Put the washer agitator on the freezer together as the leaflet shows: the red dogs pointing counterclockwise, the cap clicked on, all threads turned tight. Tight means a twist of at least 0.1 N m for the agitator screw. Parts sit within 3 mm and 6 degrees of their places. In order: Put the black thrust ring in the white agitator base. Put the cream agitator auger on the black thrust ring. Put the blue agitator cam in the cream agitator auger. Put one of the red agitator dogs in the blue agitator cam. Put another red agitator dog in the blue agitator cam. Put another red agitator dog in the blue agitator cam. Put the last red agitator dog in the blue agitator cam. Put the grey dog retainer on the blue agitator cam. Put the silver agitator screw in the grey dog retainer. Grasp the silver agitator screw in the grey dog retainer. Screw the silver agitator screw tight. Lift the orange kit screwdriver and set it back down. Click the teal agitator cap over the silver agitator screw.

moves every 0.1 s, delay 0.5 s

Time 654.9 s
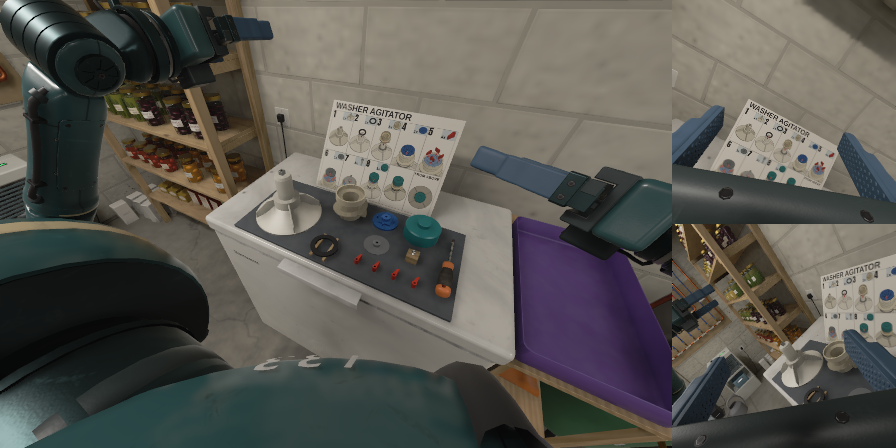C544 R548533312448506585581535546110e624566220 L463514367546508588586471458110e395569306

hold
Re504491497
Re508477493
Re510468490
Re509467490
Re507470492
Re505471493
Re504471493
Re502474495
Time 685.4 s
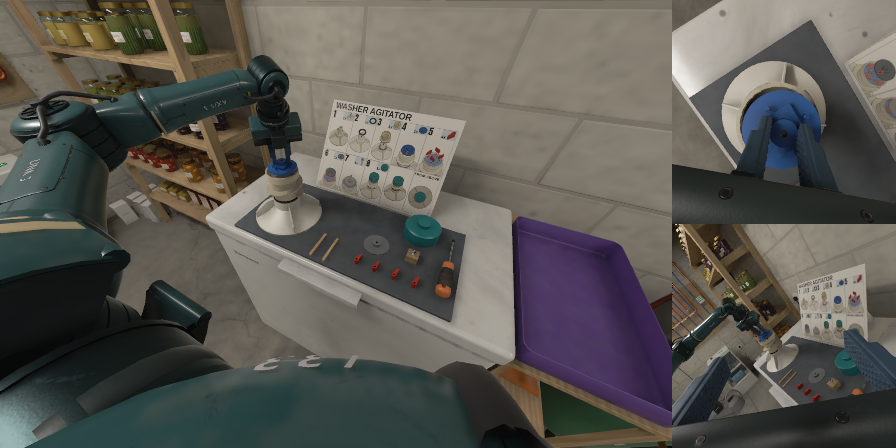C544 R592533289448506585581535546110e619546168 L463580393491594532596500527025e410535328

L500501500
L500503500
L500504500
L500505499
L500505499
L500505500
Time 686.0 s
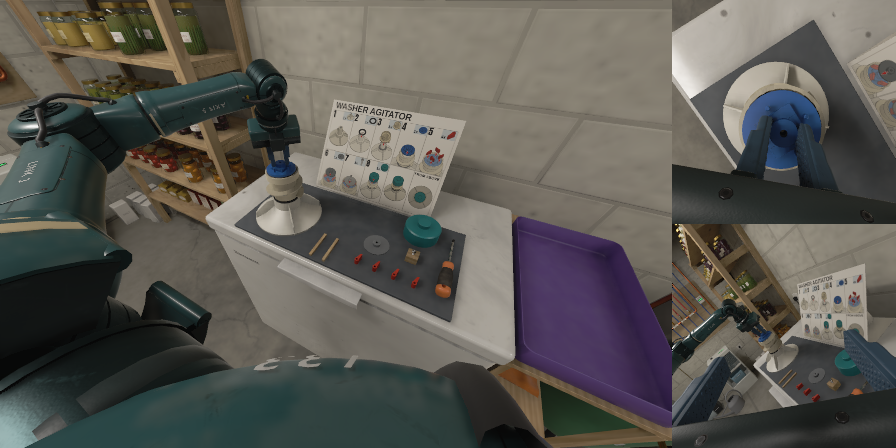C544 R592533289448506585581535546110e619546168 L462581393491594532596500527025e409535327

L500504500499501500500
L500504500
L500503500500500500500
L500502500
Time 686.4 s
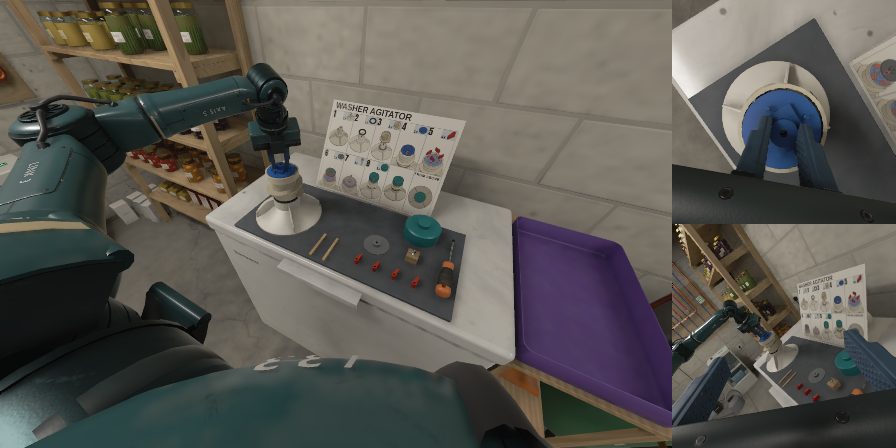C544 R592533289448506585581535546110e619546168 L462583392491594532596500528025e409536327

hold
hold
L500502500500500500511
hold
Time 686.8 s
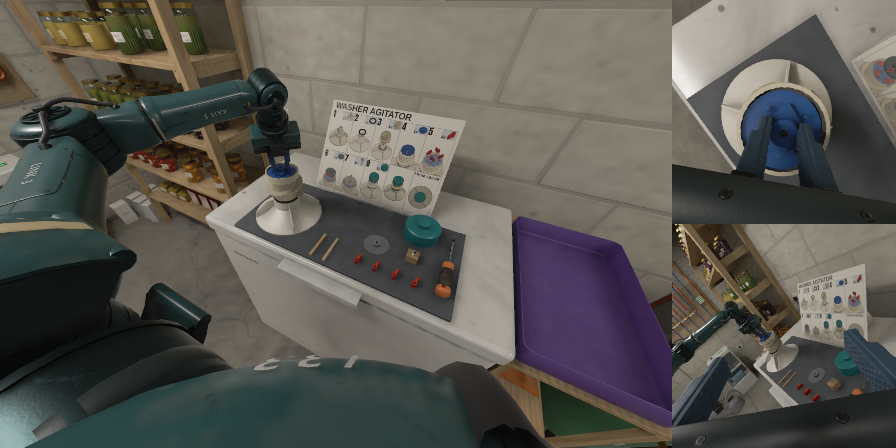C544 R592533289448506585581535546110e619546168 L462584393491595531596500527025e409537327

hold
hold
L500497500
L500491500
L506485495499498499500
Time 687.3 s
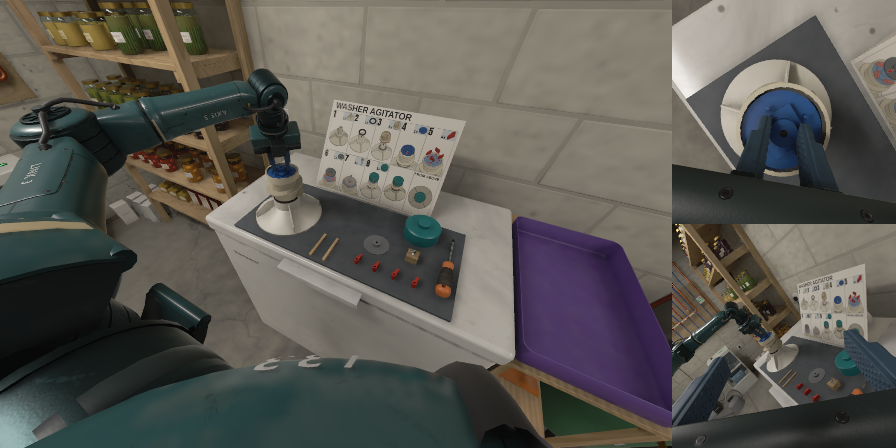C544 R592533289448506585581535546110e619546168 L462585393491594532596500527034e409537327

L515484486497494499500e509490505
L525489477496490499500
L532498470495487498500
L536508466495485497503
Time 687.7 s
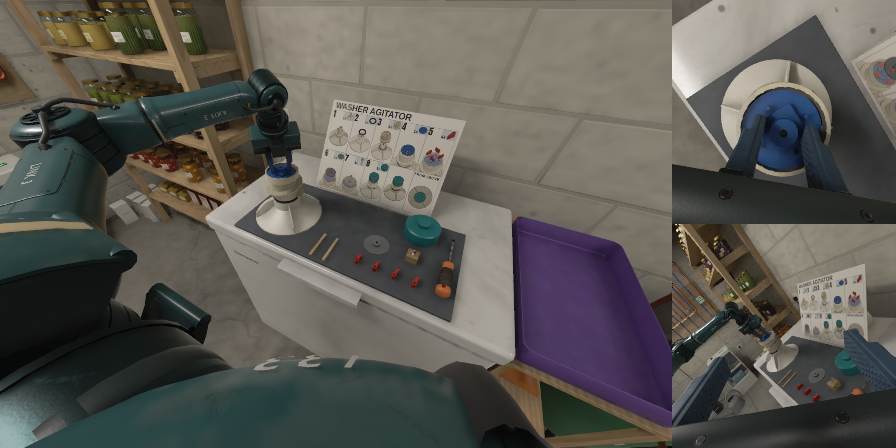C544 R592533289448506585581535546110e619546168 L462583392491594532596500527036e409536327

L535515467495484496500
L534520469494484496500
L534525470494484495500
L534528469495484495500
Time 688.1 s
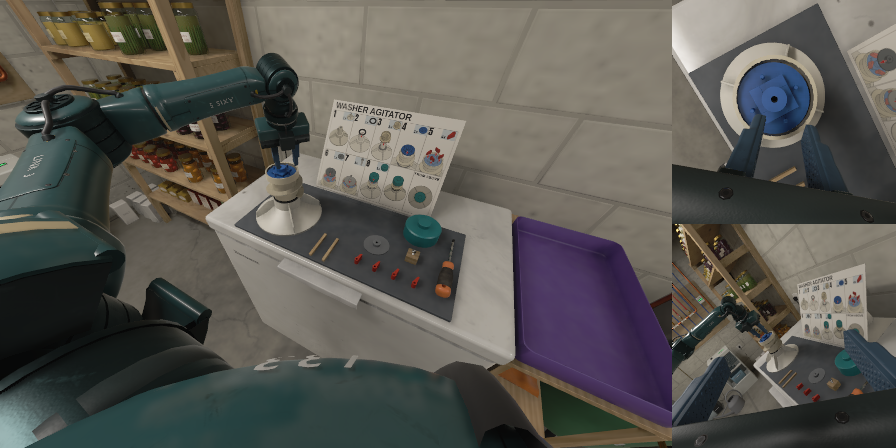C544 R592533289448506585581535546110e619546168 L472579384489596525592500539036e414533330

L533528469496484495500e518508507
L533528470495484495500
L534528470495484495500
L534528470495484495500
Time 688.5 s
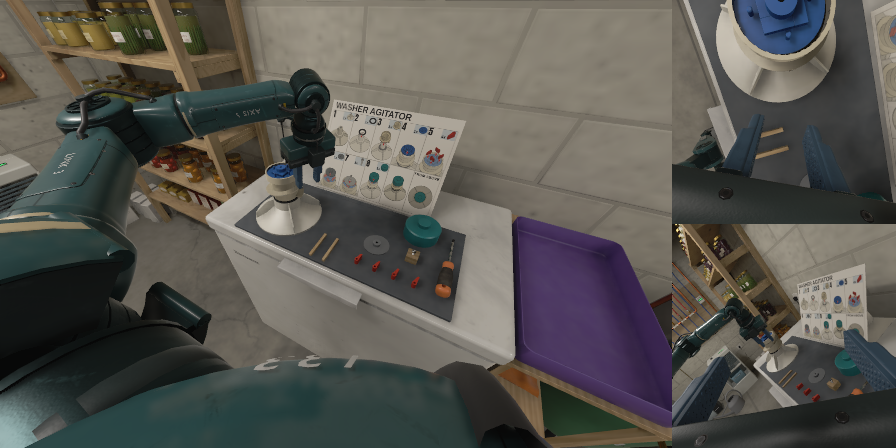C544 R592533289448506585581535546110e619546168 L486587370490598515580499560039e422536334

L533528471496484495500
L530529473496486495500
L526530477497490497500
L519527483498495498500
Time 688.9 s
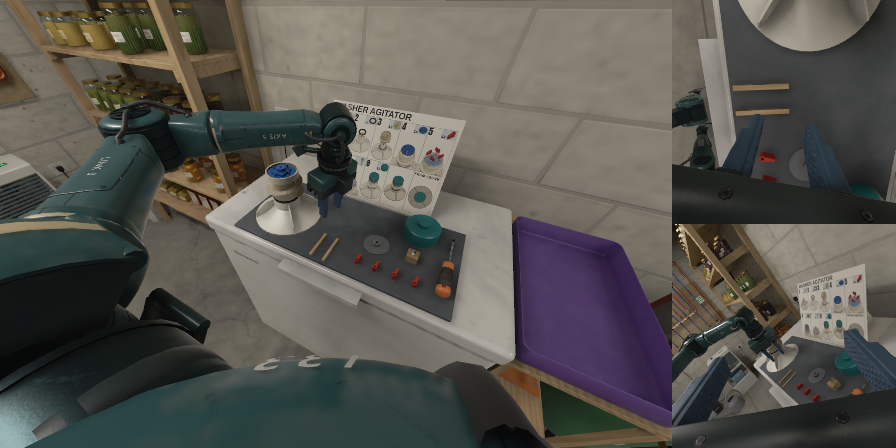C544 R592533289448506585581535546110e619546168 L500599357494600507564499577039e430540337

L512521490
L505512496
L502505498
hold
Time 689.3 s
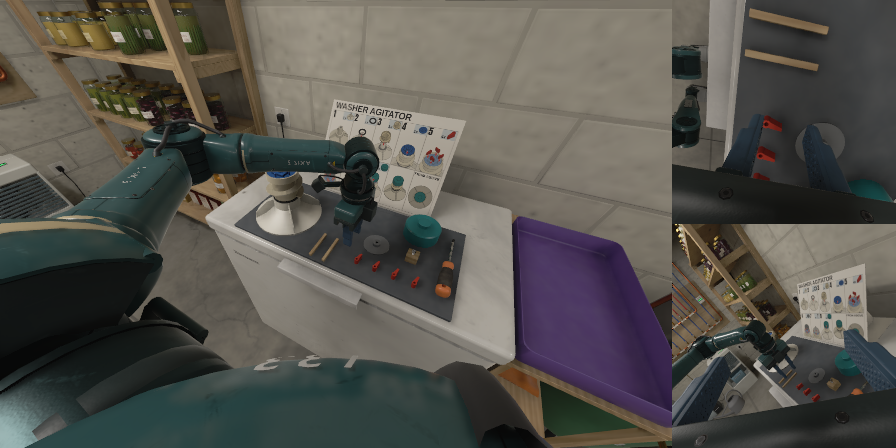C544 R592533289448506585581535546110e619546168 L513611346499600501548500588039e439548338

hold
hold
L498505500
L496511500500502500500
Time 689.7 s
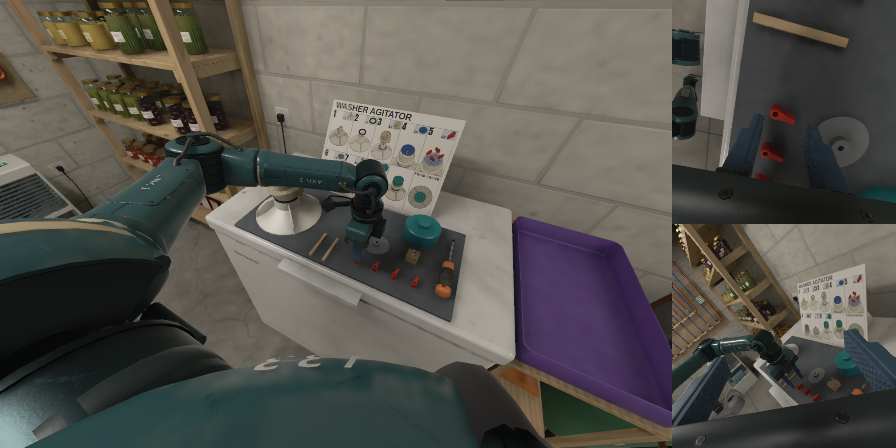C544 R592533289448506585581535546110e619546168 L516617343500600500546500589039e441551338

L496514500
L498512500
L500508499
L500503499
hold
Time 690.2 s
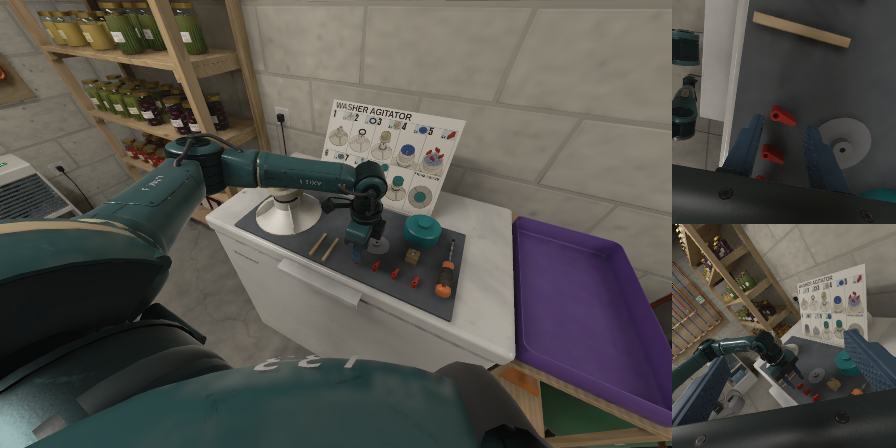C544 R592533289448506585581535546110e619546168 L515619342500600500547500588039e441552338

L500500500500500500480
hold
hold
hold
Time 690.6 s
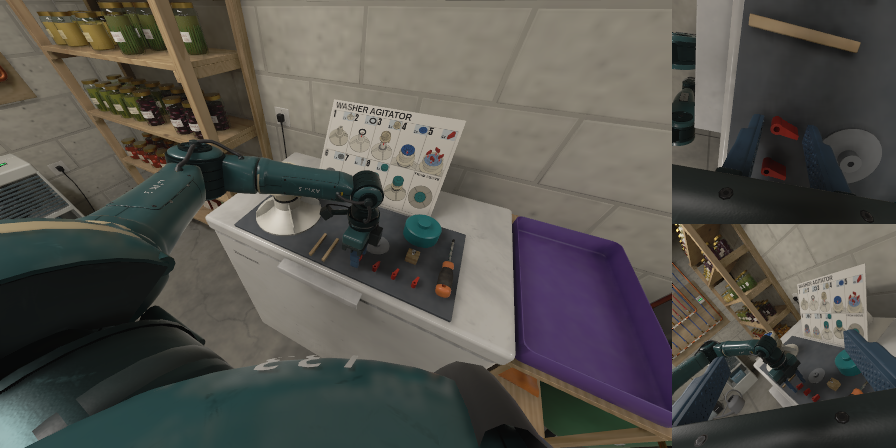C544 R592533289448506585581535546110e619546168 L515623342500600500548500588039e441553338

L500500500
L500500500500500500492
hold
hold
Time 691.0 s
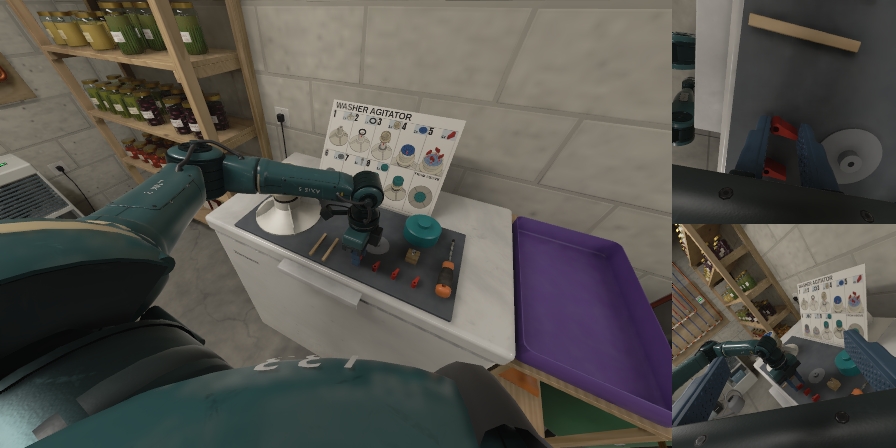C544 R592533289448506585581535546110e619546168 L515623342500600500548500588026e441553338

L500492500
L499483500
L496469502500503500500e496482502
L492460507500507500500
L480460516500517500500
L468466524500527500500
L462470528500533501500
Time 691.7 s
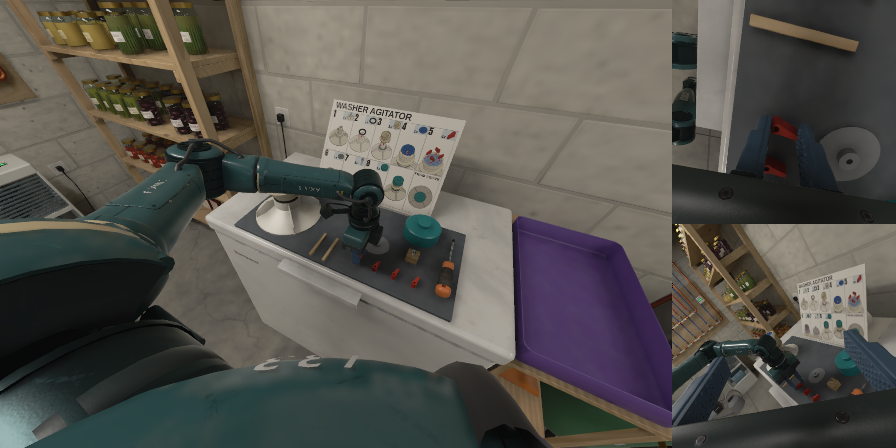C544 R592533289448506585581535546110e619546168 L515620342500600500548500588025e441553338

L461470529500534501500
L462470529500533501500
L461470529500533500500
L461470530500534500500
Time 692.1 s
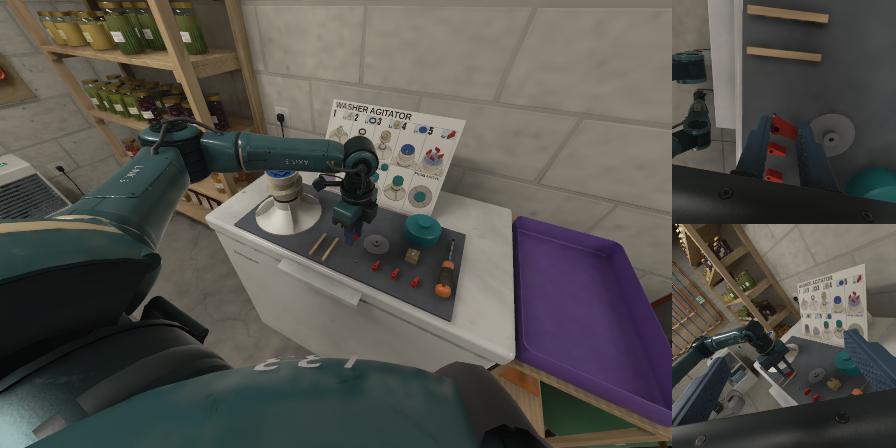C544 R592533289448506585581535546110e619546168 L507604348500600500567500574025e432543337

L461471530500534501500
L461475530500534501500
L459480530500534501500
L459489531500533500500e488494493
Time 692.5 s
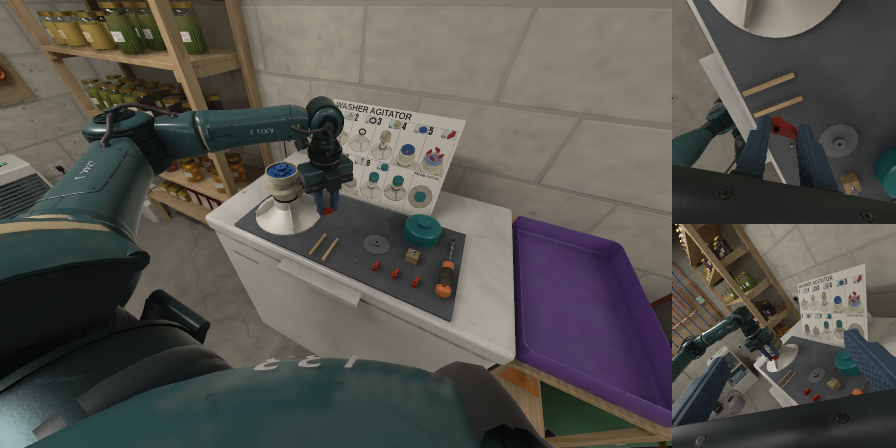C544 R592533289448506585581535546110e619546168 L491591361500600500594500534025e420539333

L461496530500530500500
L470501523500523500500
L481502515500515501500
L491501507501508501500
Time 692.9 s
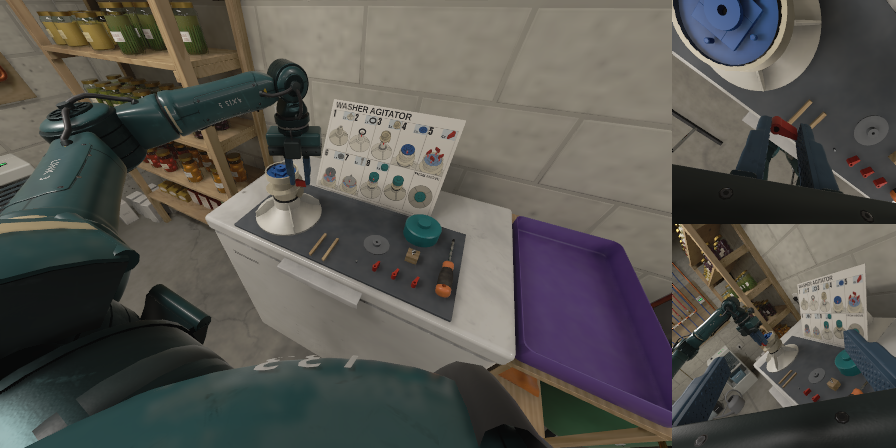C544 R592533289448506585581535546110e619546168 L476581372500600500600500492025e415536331

hold
hold
hold
hold
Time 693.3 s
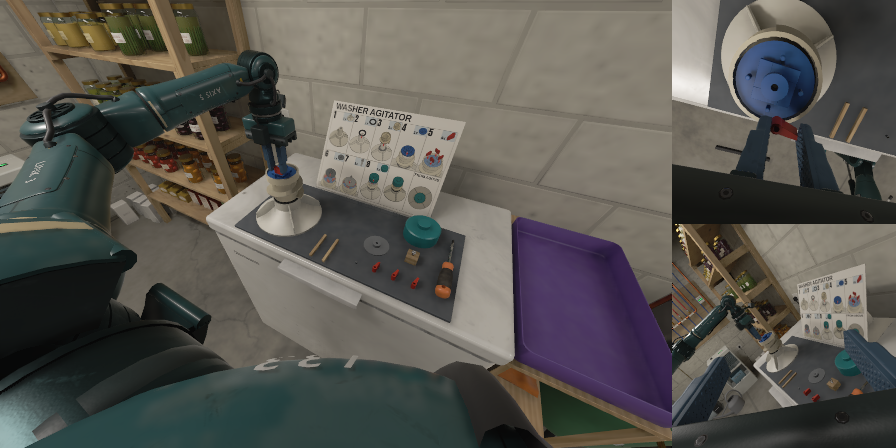C544 R592534289448506585581535546110e619546168 L461580384500600499589500454025e411536329

L501502500500499500500
L501504500500498500500
L501505501
L500505501
L500505500
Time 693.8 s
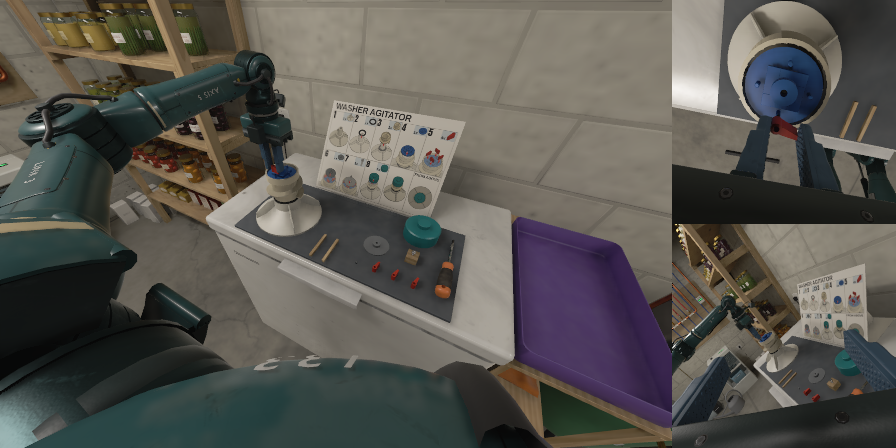C544 R592534289448506585581535546110e619546168 L460581384500600500587500452025e411536328

L500506500
L500506500
L500505500
L500505500
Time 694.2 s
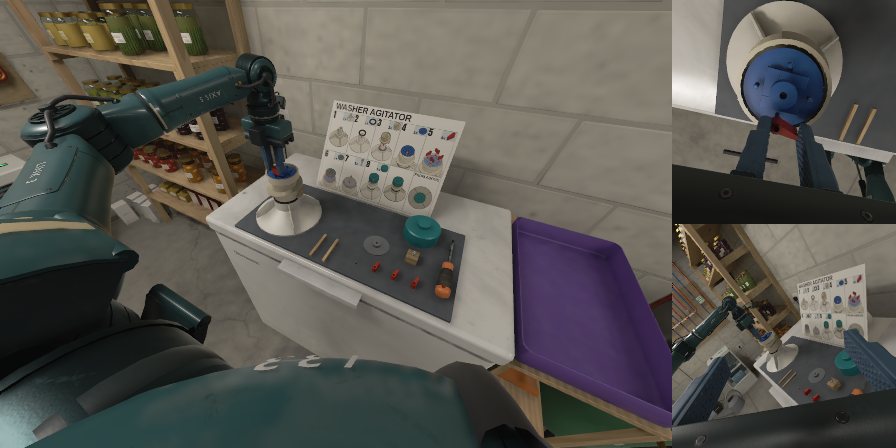C544 R592534289448506585581535546110e619546168 L461582385500600500588500453025e411537329

L500505500
hold
hold
L500500500500500500510
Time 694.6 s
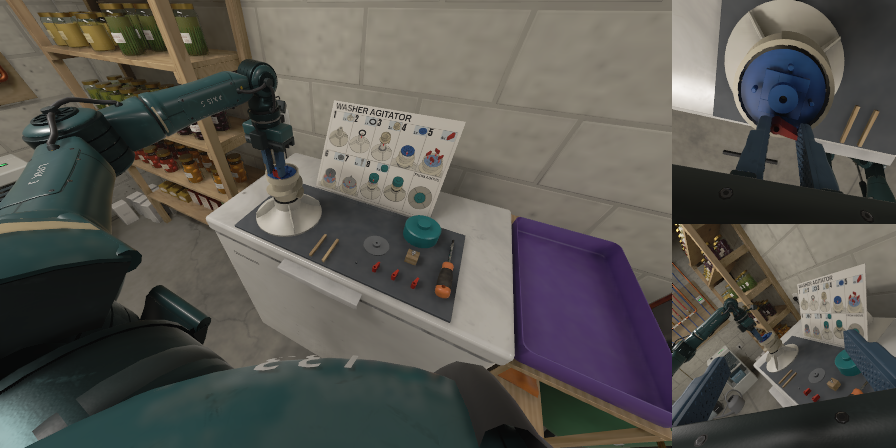C544 R592534289448506585581535546110e619546168 L461585384500600500588500453025e411537329

L500500500500500500509
hold
hold
L499499500
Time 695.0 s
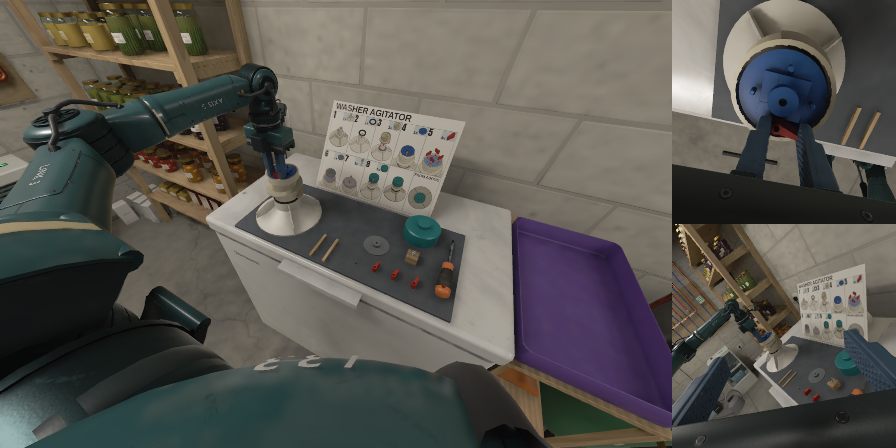C544 R592534289448506585581535546110e619546168 L461586385500600500588500453025e411538329

L499493500
L502486498500501500500
L514483491500508500500
L526485482500516500504
L536494474500523500500
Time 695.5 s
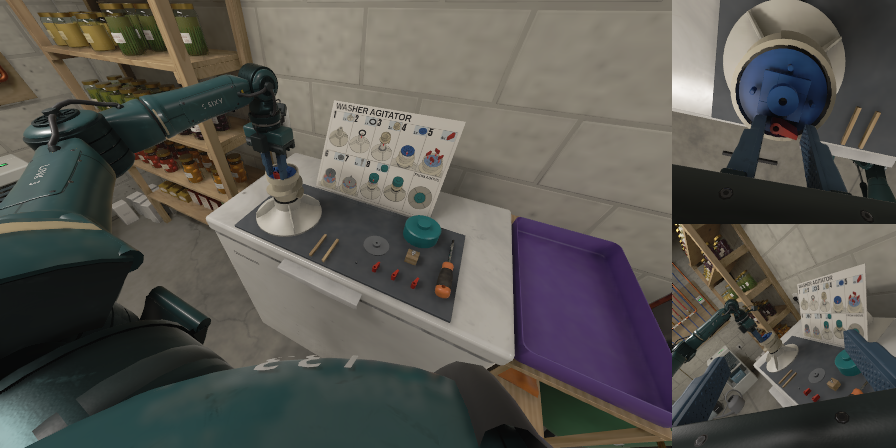C544 R592534289448506585581535546110e619546168 L461586384500600500588500453034e411538328

L541504470500527500500
L543513469500530500500
L542519470499531500500
L541523471499530500500e519504509
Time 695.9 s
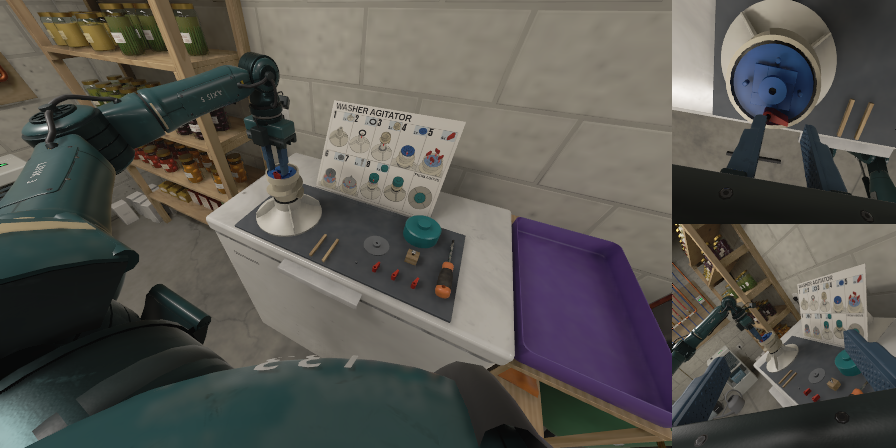C544 R592534289448506585581535546110e619546168 L466580381500600500582500443038e412536329

L540525472500529500500
L540525472500529500500
L540526471500530500500
L540526471500530500500
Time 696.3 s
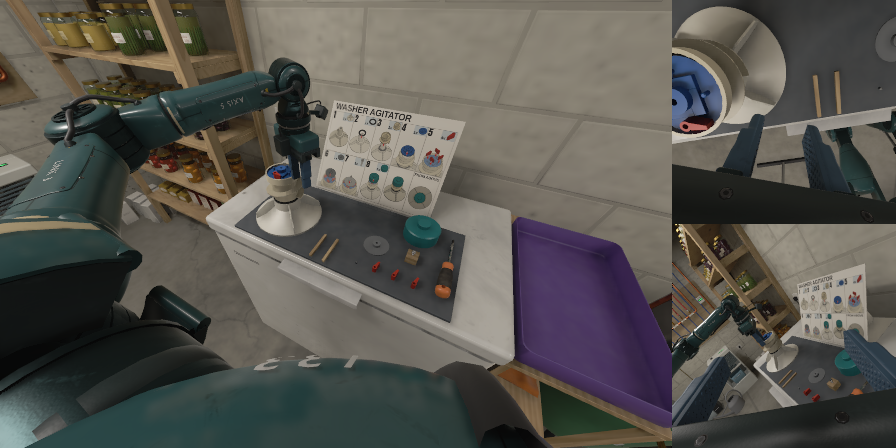C544 R592534289448506585581535546110e619546168 L483584368500600500552500415038e418538332

L540526472500529500500
L540526472499529500500
L539527472499528500500
L535528475500523499500e531512503
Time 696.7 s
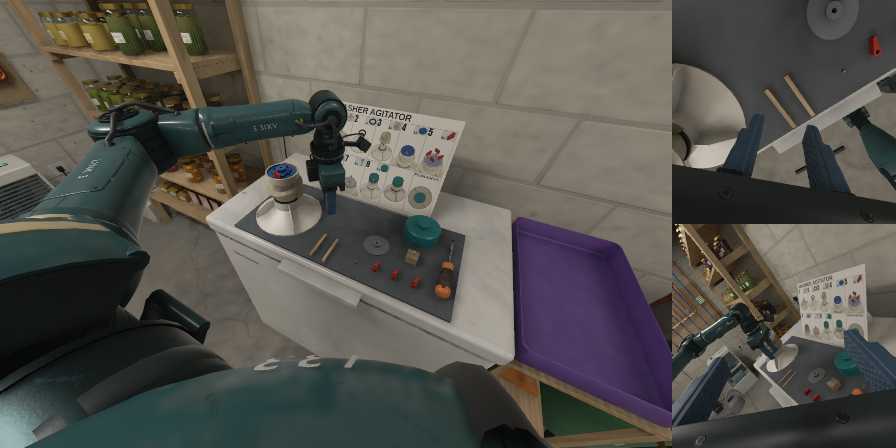C544 R592534289448506585581535546110e619546168 L500595356499600500511500401038e427541336

L529530479500517499500e528512501
L520525486500509500500e520510500
L511518492500503500500
L504509497
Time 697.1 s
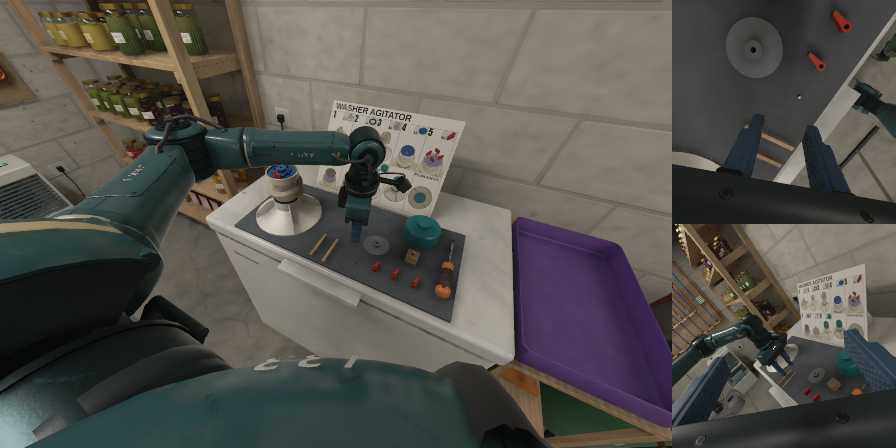C544 R592534289448506585581535546110e619546168 L517606343499600500469500405038e442546339

L501503499
hold
hold
L500507500500502500500
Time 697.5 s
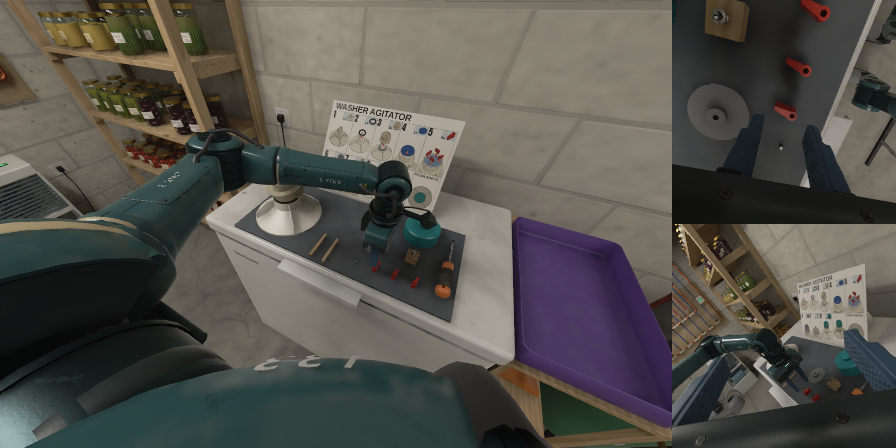C544 R592533289448506585581535546110e619546168 L526616337500600500454500411038e451550339

L500513500500503500500
L501516500
L501513500500501500500
L500508500
hold
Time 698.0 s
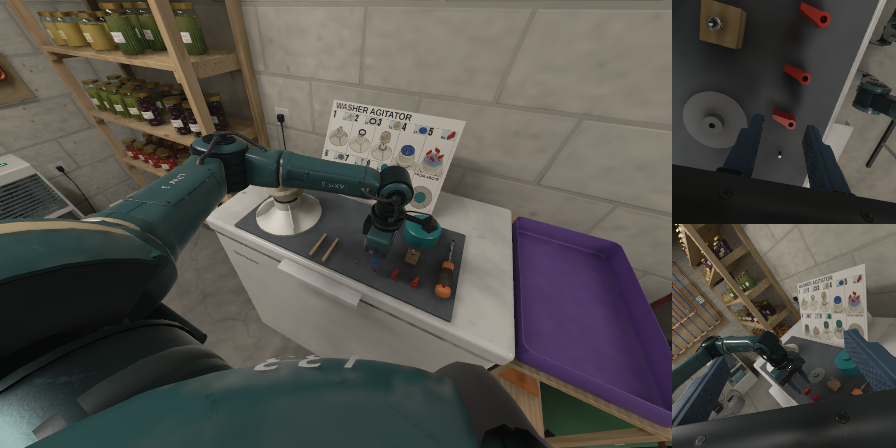C544 R592533289448506585581535546110e619546168 L526617337500600500453500412038e452551339

hold
L500500499500500499481
hold
L500500500500500500500
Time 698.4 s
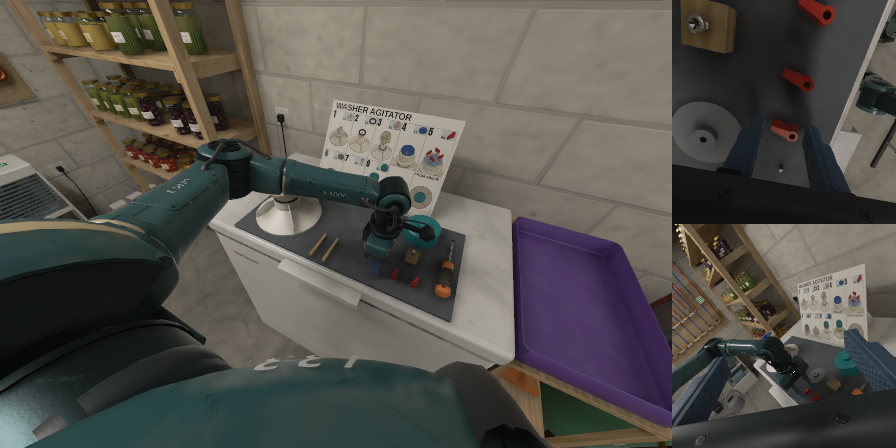C544 R592533289448506585581535546110e619546168 L526623336500600500452500413038e452553339

hold
hold
L500500500500500500491
hold
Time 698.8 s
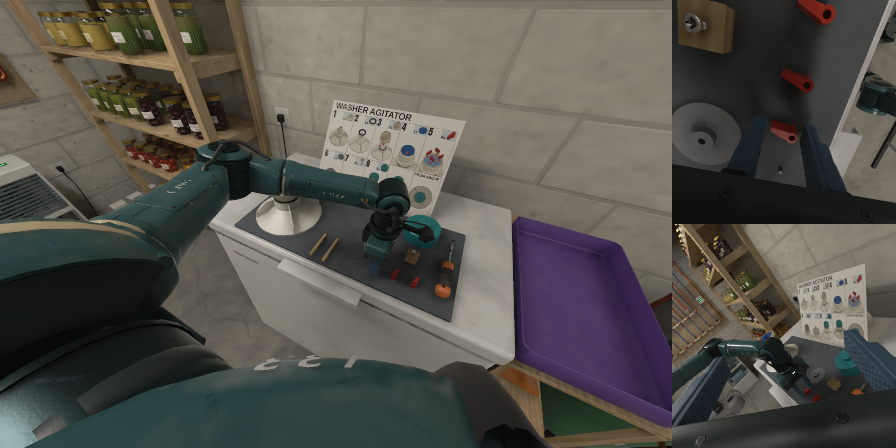C544 R592533289448506585581535546110e619546168 L526623336501600500451500413026e452553339

hold
L500493500
L500484500
L498471502500499500500
L494463506500496500500
L483465517500487500500
L472473528500479500500
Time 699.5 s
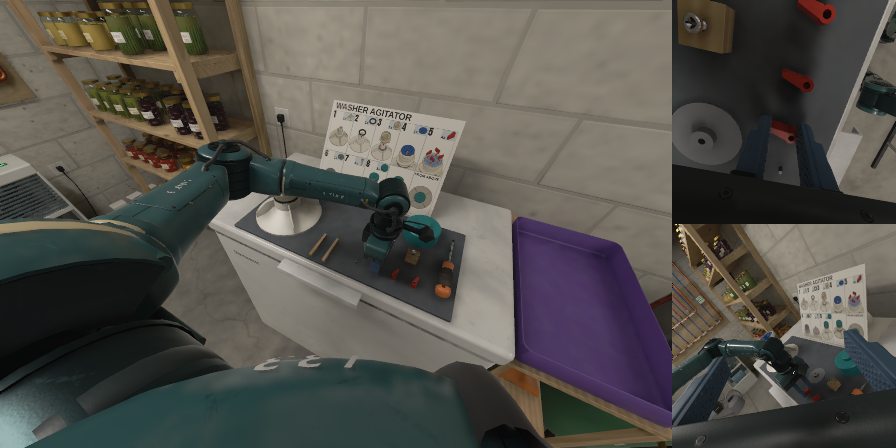C544 R592533289448506585581535546110e619546168 L526622336500600500451500413026e452553339

L465477534499475500500
L465477535500474500500
L465478535500474500500
L465478534500475500500
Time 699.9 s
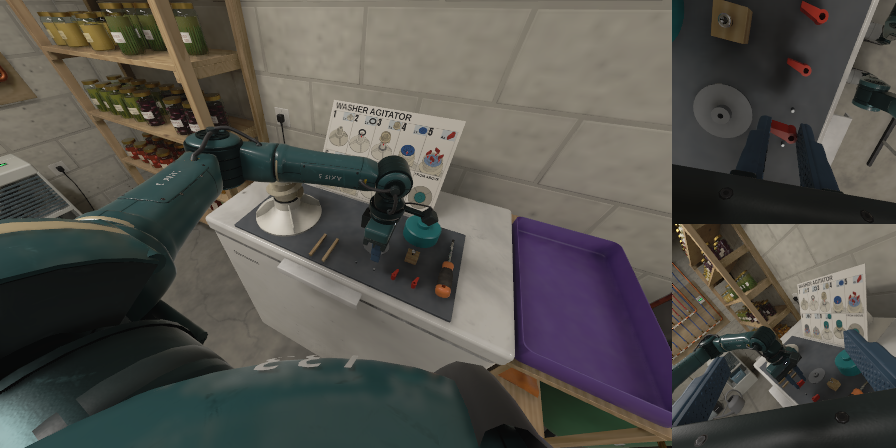C544 R592533289448506585581535546110e619546168 L523609340500600500459500409026e448547340

L465479534500475500500
L465479534500474501500
L465478535500474501500
L465478535500475500500e487488495
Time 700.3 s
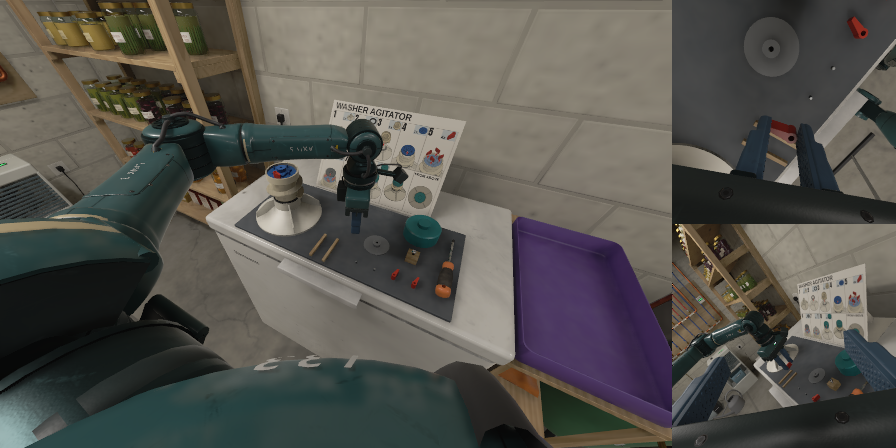C544 R592533289448506585581535546110e619546168 L509599354501600500495500400026e435543338

L465478535500475500500
L465479535500474500500
L465482535500474500500
L464487536500474500500
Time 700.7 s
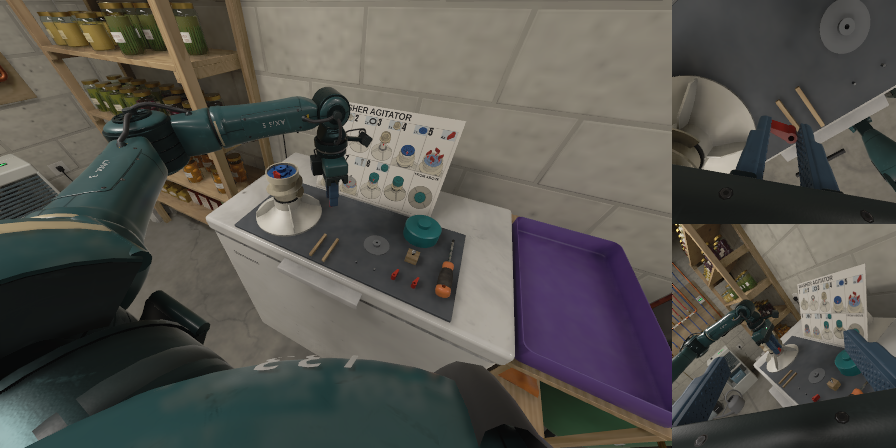C544 R592533289448506585581535546110e619546168 L494590369500600500532500405026e427539336

L464494535500476501500
L468500532501478501500
L476502524501484501500
L485502515501490500500
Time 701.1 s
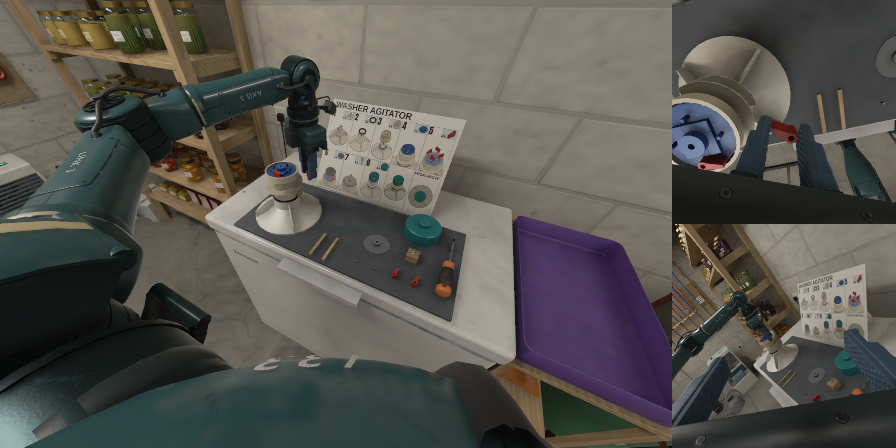C544 R592532289448506585581535546110e619546168 L481581382501600499561499421026e424535335

L493501507500495500500
hold
hold
L500500500
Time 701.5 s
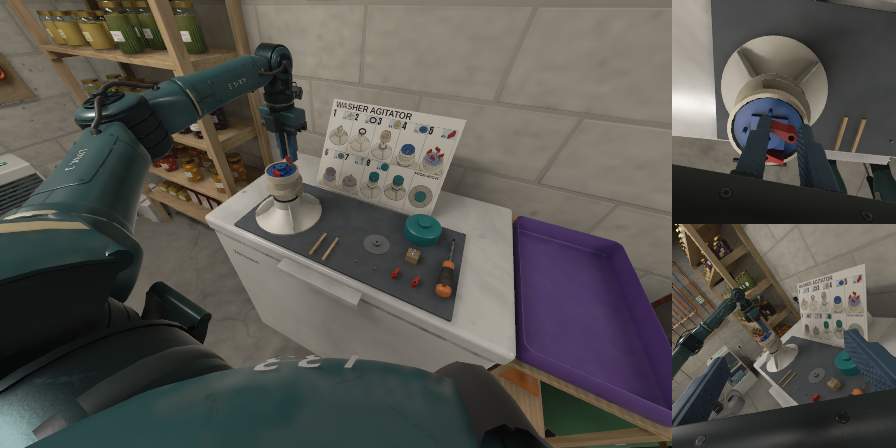C544 R592532289448506585581535546110e619546168 L466579397500600499585499448026e425534335

hold
L500502501
L500504502
L500505502
